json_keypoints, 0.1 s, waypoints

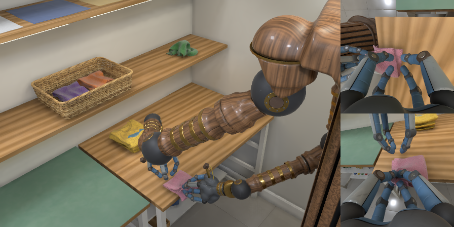R 506 96 54, 88 20 -43, -23 -63 -74, 4, tips 0 -13 180, 10 -1 179, -8 11 179, -16 0 182. L 634 110 70, -24 0 -97, 66 74 -17, 34, tips 0 27 178, 27 0 179, 0 -27 179, -27 0 179. Base. Camera -220 915 1196, 59 -59 -55, -72 -70 -3
{"right": {"points": [400.9, 72.9, 105.7, 509.2, 104.0, 62.7, 503.8, 88.6, 44.7], "thumb": [0.0, -12.8, 180.0], "index": [10.4, -1.4, 178.9], "middle": [-7.5, 11.1, 179.4], "ring": [-16.4, 0.3, 182.1]}, "left": {"points": [663.0, 110.1, 186.8, 651.7, 129.7, 65.9, 616.0, 89.7, 74.9], "thumb": [0.0, 26.9, 178.4], "index": [26.6, 0.0, 178.7], "middle": [0.1, -27.0, 178.7], "ring": [-27.0, -0.2, 178.8]}, "base": [0.0, 0.0, 0.000]}

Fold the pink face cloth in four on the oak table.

{"right": {"points": [398.4, 74.2, 103.3, 506.0, 104.1, 58.3, 501.6, 91.0, 43.5], "thumb": [0.0, 4.7, 169.7], "index": [-11.0, -0.5, 164.7], "middle": [-0.2, -12.4, 164.2], "ring": [13.3, 0.4, 164.4]}, "left": {"points": [661.3, 110.2, 184.9, 649.7, 129.9, 64.0, 614.5, 89.4, 73.0], "thumb": [0.0, 27.0, 178.4], "index": [26.8, 0.0, 178.7], "middle": [0.2, -27.2, 178.7], "ring": [-27.1, -0.3, 178.8]}, "base": [-0.3, 0.0, 0.000]}
